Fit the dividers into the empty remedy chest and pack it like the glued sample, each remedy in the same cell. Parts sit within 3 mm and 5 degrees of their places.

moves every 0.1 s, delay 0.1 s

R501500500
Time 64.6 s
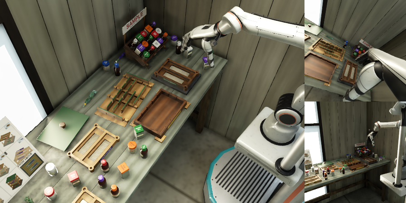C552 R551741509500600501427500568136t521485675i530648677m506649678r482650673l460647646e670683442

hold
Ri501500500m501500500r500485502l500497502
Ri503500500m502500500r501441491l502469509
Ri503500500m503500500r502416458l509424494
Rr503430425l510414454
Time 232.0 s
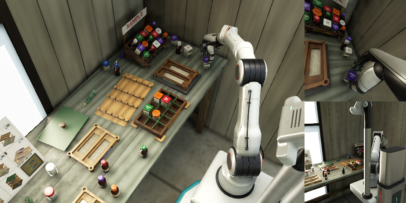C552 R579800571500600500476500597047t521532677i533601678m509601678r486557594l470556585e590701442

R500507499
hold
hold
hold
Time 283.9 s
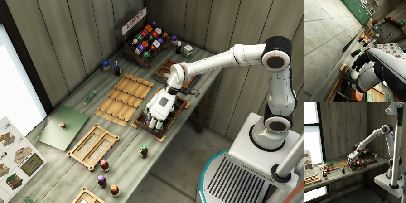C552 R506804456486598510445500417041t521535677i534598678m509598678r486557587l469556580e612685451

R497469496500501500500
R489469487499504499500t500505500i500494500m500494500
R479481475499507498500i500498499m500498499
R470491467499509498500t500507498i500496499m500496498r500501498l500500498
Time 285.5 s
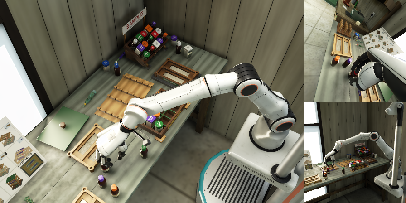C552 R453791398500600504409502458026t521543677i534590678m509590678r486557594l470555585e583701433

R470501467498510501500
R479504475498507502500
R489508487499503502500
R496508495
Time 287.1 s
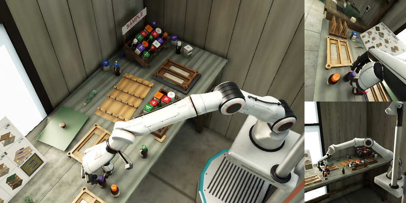C552 R441802385500600501405500470026t521543677i534590678m509590678r486557594l470555585e570716424

R501498500
Rt500506499i500496500m500496500
Rt500506499
Rt500505500i500496500m500496500
Rt500503500i500496500m500496500
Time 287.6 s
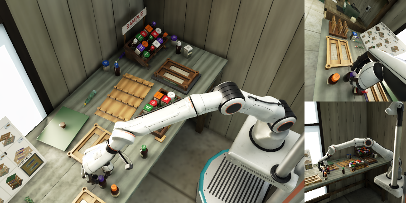C552 R441802385500600501405500470019t521547676i534587678m509587678r486557594l470555585e570716424

Rt500498500i500496500m500496500
Ri500501500m500495500
Rm500495500
Rm500495500
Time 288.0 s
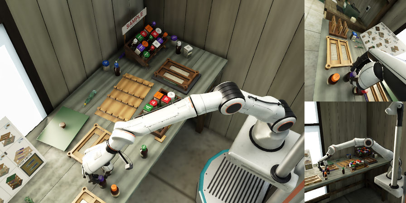C552 R441802385500600501405500470017t521545677i534585678m509583678r486557594l470555585e570716424

Rt500505499i500496499m500499499r499500499l500500499
Rt501510498i499494499m500499498r499500496l501500496
R502496500
R502491500m500497498r500500496l501501496
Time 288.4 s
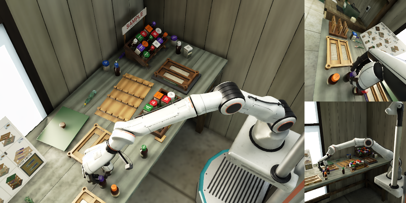C552 R441802385500600501405500470015t521547676i534584678m509581678r486557592l470556583e570716424

R501483500t500508497i499494498m500496498r500500496l501501496
R501475500t500510497m500495498r500501496
R502475501500501500500t501511497i499493498r500501496l501501497
R502481501t501512497i499493498m499495498r500501496l500501497
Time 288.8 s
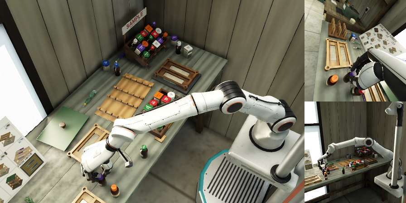C552 R441795385500600501405500470013t521548676i534585678m509581677r486557587l470557578e571715425

R501489500t502514496i498491497r500501496l500501497
Rt502514496i498489497r500501496l500501497
Rt503514496i498488496m500497499l500501497
Rr499502498l500501498
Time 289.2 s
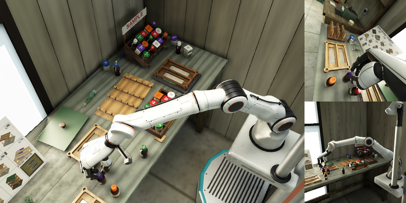C552 R441790385500600501404500471010t520550676i534586678m508577676r486558582l470558574e571714425

hold
R502494501
R502488501t503515496i497488496r500502499
R504479505500501500500
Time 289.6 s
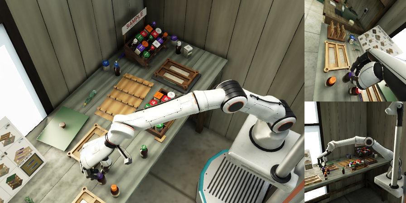C552 R441790385500600501404500471010t520550676i535585678m508577676r485560580l469559573e571714425

R508470511500503500500
R514469521500507500500
R520476534500511500500
R525487542500514500500
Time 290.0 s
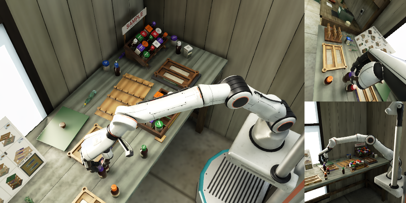C552 R444779390499600501403500476010t520550676i534585678m508577676r486561580l469559572e576708427

R528494546500515500500t504514496i498487496m500498500
R528498546501514499500
R528500547501515499500
R528500547501515499500
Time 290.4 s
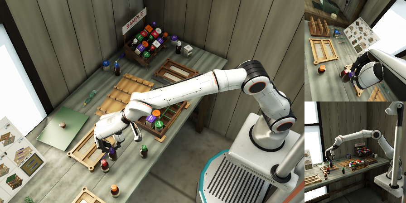C552 R455776409499600500400499498010t520550676i535585678m508577677r486561580l469559572e590696433

R529499547501515499500
R529499547501515499500
R528499547502515499500
R528499547502515499500i497486495
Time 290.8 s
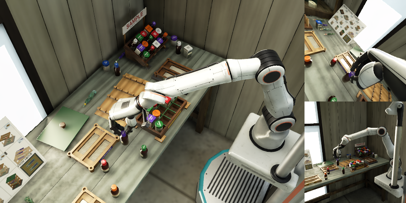C552 R467776430498600499402498521010t521550676i535585678m508577677r486561580l469559572e602689438

R528499548501515499500
R528500547501515499500
R528500546501515499500
R528499547501515499500
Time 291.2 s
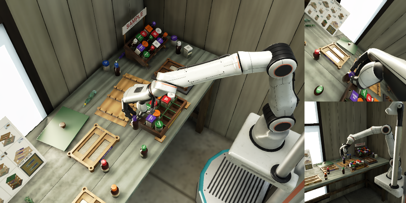C552 R479776451498600500410498543010t520550676i535585678m508577677r486561580l469559572e612685442

R528499548501515499500
R528500548502515499500t505515495i496486495m500499500
R528499547502515499500
R527499547501515499500
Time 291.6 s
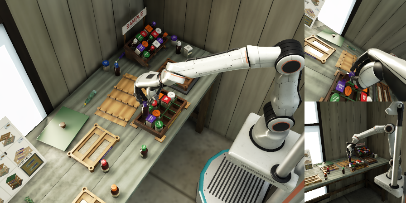C552 R491776472497600500422498562010t521550676i535585678m508577677r486561580l469559572e620683444

R527499547501515499500
R528500547501515499500
R528499548501516499500
R526502545502515499500
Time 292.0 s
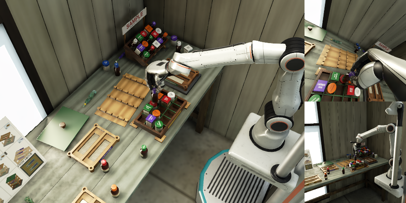C552 R502776492498600500438498578010t521550676i534585678m508577677r486561580l469559572e625682445

R523509538502513499500
R517516528501509499500
R509522516501505499500
R504523507m500501500
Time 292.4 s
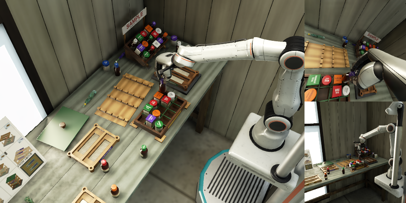C552 R512779509498600501454498589010t521550676i534585678m508577677r486561580l469559572e625682447

R502519502
R501511500
hold
R501500500
